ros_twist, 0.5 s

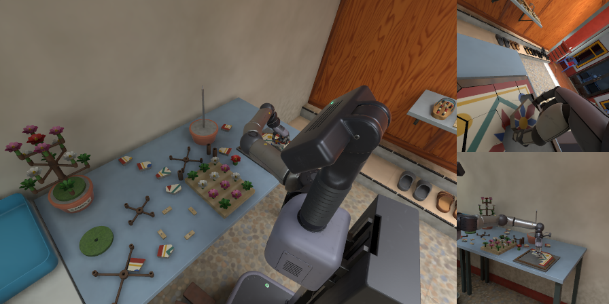R 293 -587 64, 1 0 -100, -98 -18 -1, 34, tips 12 7 105, 13 69 105, 6 38 53, -9 36 47. Base. Camera 96 365 867, 33 -64 -69, -86 -50 5

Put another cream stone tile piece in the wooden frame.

twist: {linear: {x: 0.018, y: 0.024, z: -0.017}, angular: {x: 0.00, y: 0.01, z: -0.49}}
gripper: {position: 0.019}
thumb: {thumb_x: 0.000, thumb_y: 0.000, thumb_z: 0.000}
index: {index_x: 0.000, index_y: 0.000, index_z: 0.000}
middle: {middle_x: 0.000, middle_y: 0.000, middle_z: 0.000}
ring: {ring_x: 0.000, ring_y: 0.000, ring_z: 0.000}
cmd_vel: {linear: {x: 0.000, y: 0.000}, angular: {z: 0.000}}
